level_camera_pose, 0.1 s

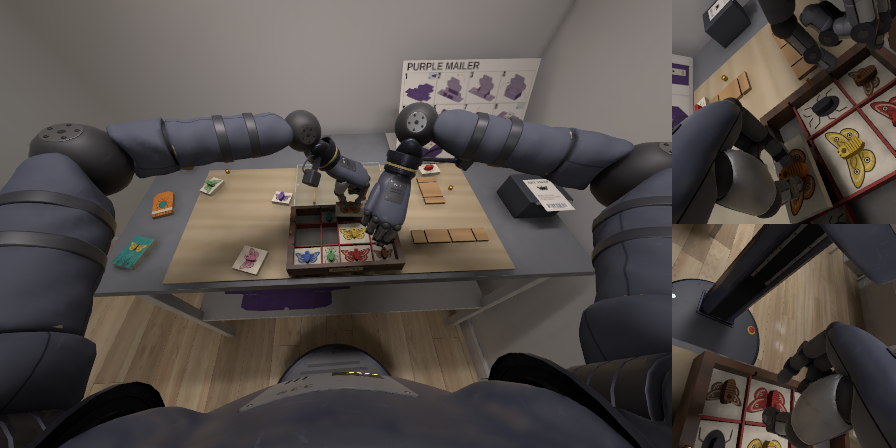R 99 413 270, -14 99 4, -27 0 -96, 14, tips 15 26 124, 15 68 125, 7 43 74, -10 40 66, -21 39 60. L 39 438 378, -1 100 0, -100 -1 -3, 2, tips 15 -34 124, 16 -56 126, 6 -45 63, -10 -43 56, -22 -41 51. Base. Camera 524, 0 81 58, 100 0 0
R525603317486599504473500404014t500500500i500500500m500500500r500500500l500500500 L510610344499600500400499497002t500500500i500500500m500500500r500500500l500500500 B500500500

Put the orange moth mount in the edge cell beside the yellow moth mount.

R524603317486599504473500404014i500499500l500501499 L511611344499600500400499495000t501489497i502511496m500501500
